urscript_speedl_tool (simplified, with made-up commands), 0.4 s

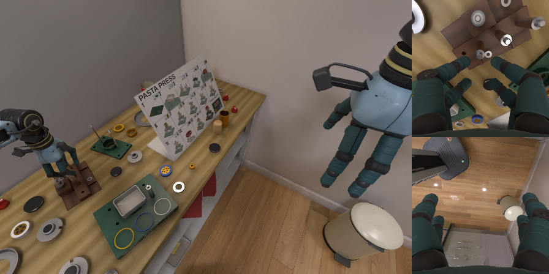R 224 238 184, 0 100 0, 43 0 90, 112, tips 19 -66 131, 19 66 131, -19 66 131, -19 -66 131. L -480 542 345, 0 100 0, -22 0 97, 26, tips 19 21 131, 19 -21 131, -19 -21 131, -19 21 131. Base. Head -4 48. Camera 667, 0 74 67, 100 0 0

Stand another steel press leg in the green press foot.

right: speedl(in_tool([0.000, 0.000, 0.000, 0.00, 0.00, 0.00]), a=5)
right: rq_move(0)
right: set_thumb([0.000, 0.000, 0.000])
right: set_index([0.000, 0.000, 0.000])
right: set_middle([0.000, 0.000, 0.000])
right: set_ring([0.000, 0.000, 0.000])
left: speedl(in_tool([-0.001, -0.003, 0.050, 0.00, 0.00, 0.00]), a=5)
left: rq_move(194)
left: set_thumb([0.000, 0.000, 0.000])
left: set_index([0.000, 0.000, 0.000])
left: set_middle([0.000, 0.000, 0.000])
left: set_ring([0.000, 0.000, 0.000])
set_base([0.000, 0.000, 0.000])
set_head([0.00, 0.00])
